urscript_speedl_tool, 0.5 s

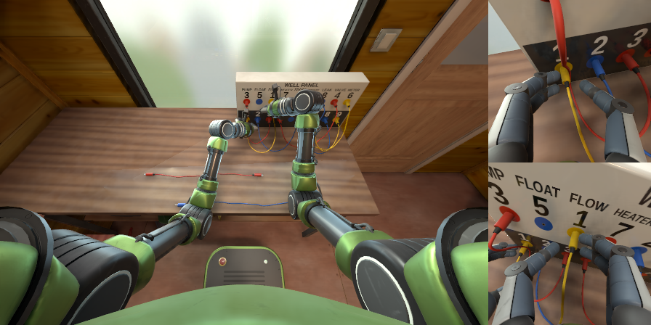R 123 465 618, -8 54 84, 93 -26 25, 29, tips 0 -24 145, 12 22 147, -12 23 146. L 15 571 614, 14 53 84, 96 14 -25, 29, tips 0 24 145, 12 -22 147, -12 -22 147. Base. Head 0 56. Camera 638, 0 83 55, 100 0 0

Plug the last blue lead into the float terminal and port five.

speedl(in_tool([0.002, 0.001, -0.013, 0.00, -0.01, 0.00]), a=5) # right
rq_move(198) # right
set_thumb([0.000, 0.002, 0.000]) # right
set_index([0.000, -0.008, -0.001]) # right
set_middle([0.000, -0.008, -0.001]) # right
speedl(in_tool([0.001, 0.003, -0.034, 0.00, 0.00, 0.00]), a=5) # left
rq_move(197) # left
set_thumb([0.000, -0.002, 0.000]) # left
set_index([0.000, 0.000, 0.000]) # left
set_middle([0.000, 0.000, 0.000]) # left
set_base([0.000, 0.000, 0.000])
set_head([0.00, 0.00])
